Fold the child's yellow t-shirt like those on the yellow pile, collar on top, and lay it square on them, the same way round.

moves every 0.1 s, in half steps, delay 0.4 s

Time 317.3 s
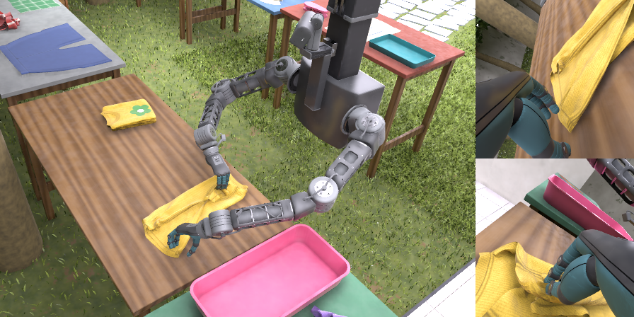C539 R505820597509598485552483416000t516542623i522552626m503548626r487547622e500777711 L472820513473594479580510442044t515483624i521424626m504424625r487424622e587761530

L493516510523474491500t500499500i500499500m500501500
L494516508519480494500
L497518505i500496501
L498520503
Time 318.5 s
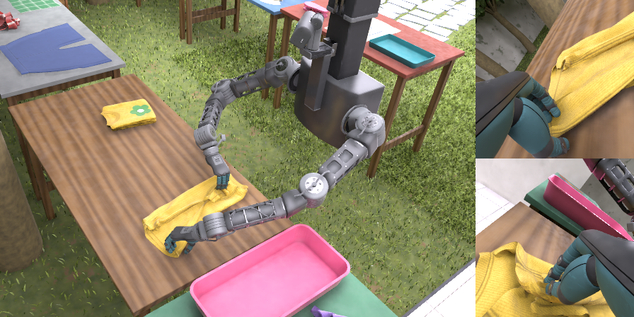C539 R505820597509598485552483416000t516542623i522552626m503548626r487547622e500777711 L469828519485599498594514469033t516478624i521430626m504430625r487429622e581764537

Lt499495500i500506500m500505500r500506500
L499508502501500503500
L499508502501500506500i500506500r500506500
L498508503501502506500t499495500i500506500m500505500r500506500
L498508503501502506500t500495500i500506500m500505500r500506500
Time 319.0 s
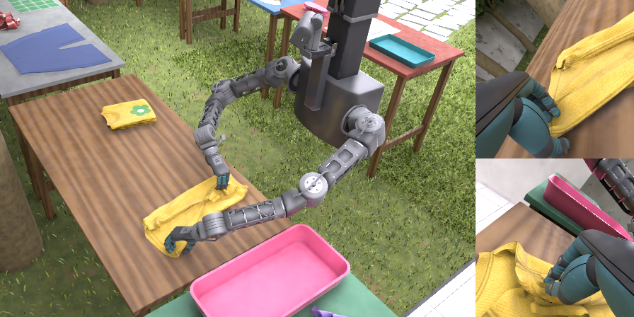C539 R505820597510598485552483416000t516542623i522552626m503548626r487547622e500777711 L469828519485599498594514469033t516478624i521430626m504430625r487429622e581764537

L497508505501500506500t500495500i500506500m500505500r500506500
L498508503501500506500t500495500i500506500m500505500r500506500
L498508503502500504500t500495500i500506500m500505500r500506500
L498508503502500504500t501495500i500506500m500505500r500506500
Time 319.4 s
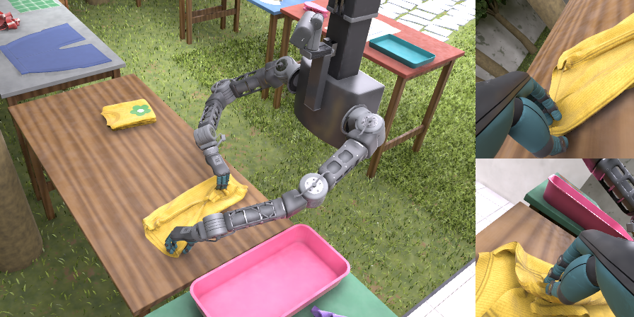C539 R505820597510598485552483416000t516542623i522552626m503548626r487547622e500777711 L468828519483599498594515469023t515475624i521436626m504435625r487436622e581764537

L497508505501502506500t501495500i500507499m500505500r500506499
L497508505501502506500t501494500i500507499m500505500r500506499
L497508505502500504500t500495500i500506499m500505500r500506500
L498508503502500504500t500495500m500505500
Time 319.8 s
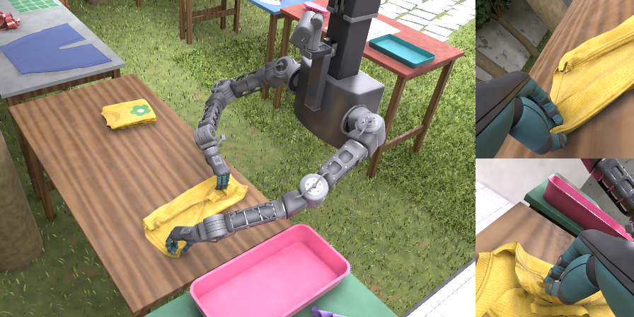C539 R505820597510598485552483416000t516542623i522552626m503548626r487547622e500777711 L467828519480598499593518469012t514470624i521444626m504442625r487444622e581765537

Lt500494500m500505500
L501508503t501497499i500502499m500501499
Lt502481493i499511495m501505497
Lt505465484i497521490m501509495
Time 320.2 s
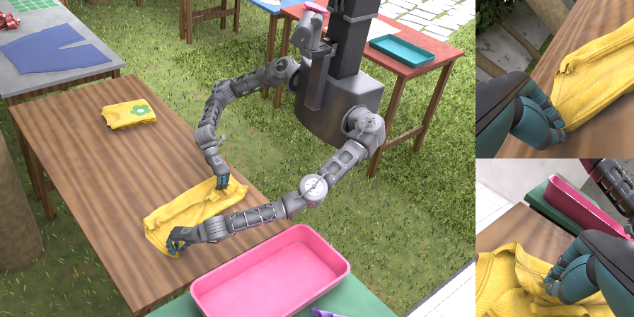C539 R505820597510598485552483416000t516542623i522552626m503548626r487547622e500777711 L466829519478597500593521469001t515465625i521450626m504448625r487451621e581766538

Lt507455474i496526485m501513493
hold
hold
Lt507457475
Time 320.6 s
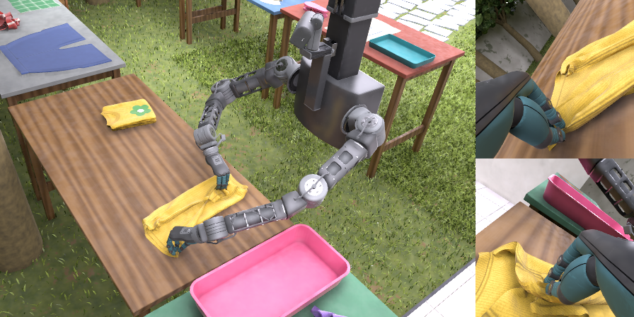C539 R505820597509598485552483416000t516542623i522552626m503548626r487547622e500777711 L466828520476597501592523469000t514465625i521451625m504451625r487453622e581766538

hold
hold
L501502503
L498500503497500501500
L494494505
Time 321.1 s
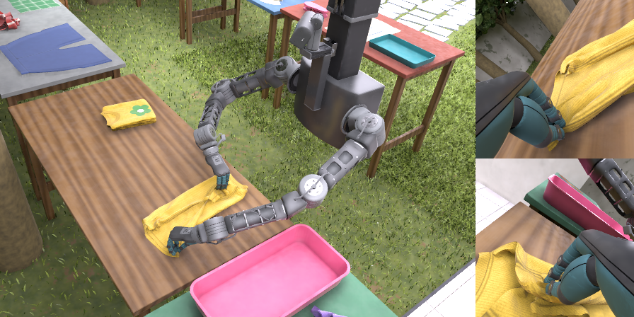C539 R505820597510598485552483416000t516542623i522552626m503548626r487547622e500777711 L466829520476597501592523469000t514462624i522450626m506453624r487453622e581766538

L491486506497500501500
L491482506497500501500
L491482503496500502500
L494488501
L496492502
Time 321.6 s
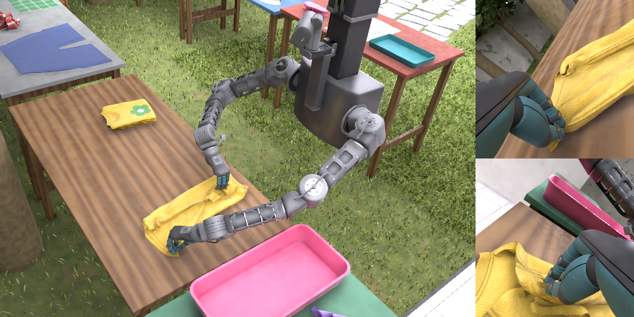C539 R505820597510598485552483416000t516542623i522552626m503548626r487547622e500777711 L465828520476597499592522469000t514462624i522450626m506453624r487453622e581766538

L499496502
hold
L500500500
hold
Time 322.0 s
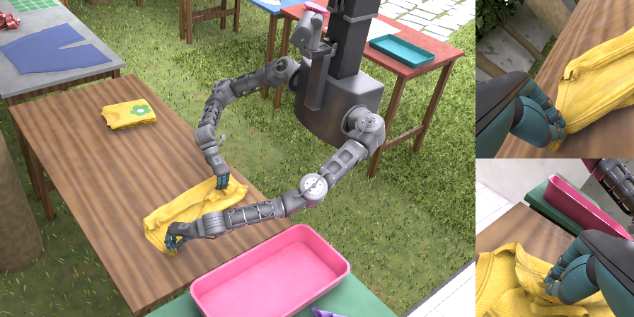C539 R505820597510598485552483416000t516542623i522552626m503548626r487547622e500777711 L464825521475597498592523468000t514462624i522450626m506453624r487453622e581765537

hold
L496496502499502502500
L492494504498502503500
L486490510495504507500
L481486516493506510500
L476486520492508512500
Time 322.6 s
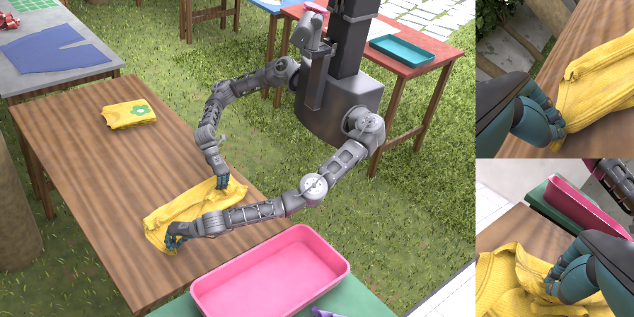C539 R505820597510598485552483416000t516542623i522552626m503548626r487547622e500777711 L464825521475597498592523468000t514462624i522450626m506453624r487453622e581764537

L476490520491508513500
L475494522493506514500
L475498522493506514500
L472502522494506513500
